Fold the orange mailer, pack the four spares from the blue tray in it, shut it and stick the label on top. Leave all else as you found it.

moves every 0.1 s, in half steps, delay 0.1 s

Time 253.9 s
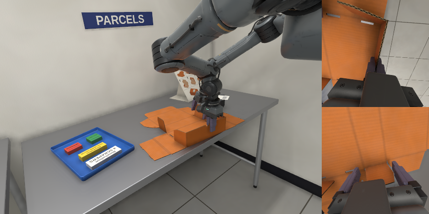C522 R550618506476596512451477584094e623506475 L553614449500600501551501414007e505517400

R510500477
R510498477
R515488471
R518476466496500495500
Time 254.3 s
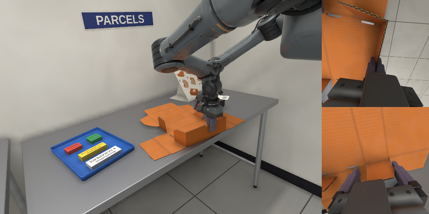C522 R552615504475596513451476584094e627503478 L553614449500600501550501414007e506517401

R521470463493500490500
R520466460488500483500
R522470454485500481500
R525478451486500479500
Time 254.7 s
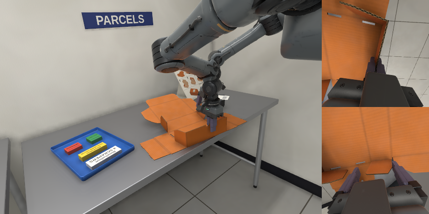C522 R555608498482598509451483585094e628499479 L553614449500600500549500413007e506517401

R529486446484500478500e476482495
R528492443484500478500e473484492
R530504445489500481500
R529512442495500486500
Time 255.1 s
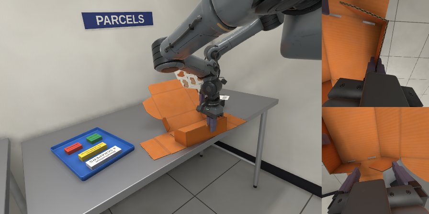C522 R559602490495600502450496586094e625494479 L553614449500600500549500413007e506517401

R531522443
R526528449
R515530461492498494500
R504528475
